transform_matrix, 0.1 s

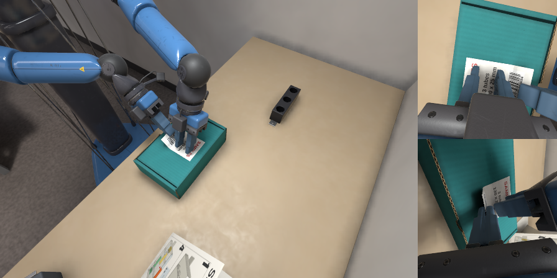R 475 4 101, 71 2 -70, 70 2 71, 0. L 541 -6 91, 3 -37 -93, -100 -2 -2, 28. Base. Camera 801 -211 617, -34 42 -84, 80 60 -3
right matrix: -0.030 0.704 0.710 0.475 1.000 0.022 0.020 0.004 -0.002 0.710 -0.704 0.101; gripper: 0.000
left matrix: 0.011 -1.000 0.029 0.541 -0.928 -0.022 -0.372 -0.006 0.373 -0.023 -0.928 0.091; gripper: 0.028
base: 0.000 0.000 0.000

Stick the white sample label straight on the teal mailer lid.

right matrix: -0.026 0.704 0.710 0.478 1.000 0.020 0.018 0.003 -0.001 0.710 -0.704 0.103; gripper: 0.010
left matrix: 0.013 -1.000 0.027 0.540 -0.929 -0.022 -0.371 -0.006 0.371 -0.021 -0.928 0.087
